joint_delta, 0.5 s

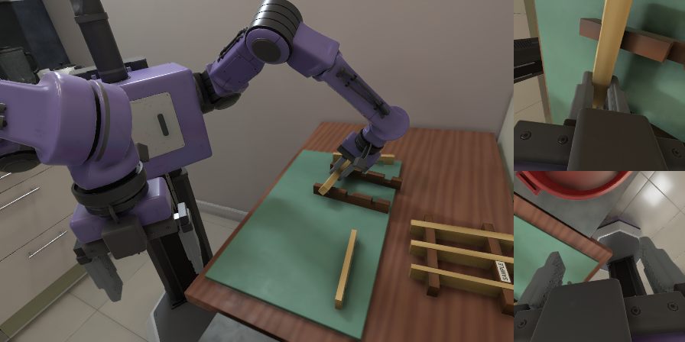R joints 133 12 51 79 111 91 -149, 537 -54 236, 0 1 -100, -21 -98 0, 94. L joints 123 4 -44 101 50 -84 81, 305 464 58, -53 -24 -81, 74 34 -58, 18. Torso joints 704. Base. Camera 835 -24 520, -78 35 -52, 48 87 -14

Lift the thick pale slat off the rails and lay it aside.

R499500500500500500500500 L506491489495507462515482 B500500500
